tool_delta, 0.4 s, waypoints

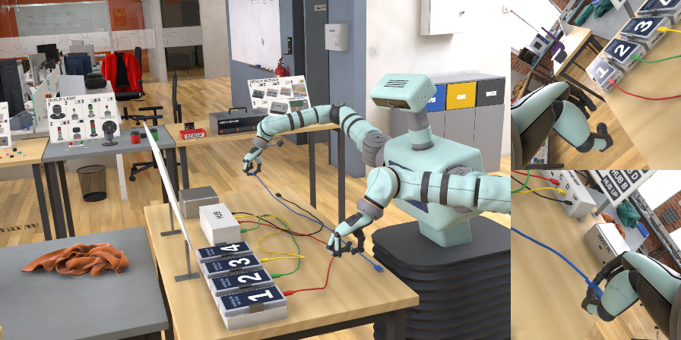R -44 603 2000, 0 100 0, -83 0 -55, 3, tips 16 28 91, 15 48 92, 6 38 52. L 187 563 1158, 0 100 0, 96 0 28, 14, tips 14 -21 90, 14 -58 92, 5 -36 63. Base. Camera 696, -2 28 96, 100 5 0

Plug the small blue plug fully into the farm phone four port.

R557569489500500466497t501516491i504485490m500500500 L500500500500500500499t500500501i500500500m500500500 B500500500
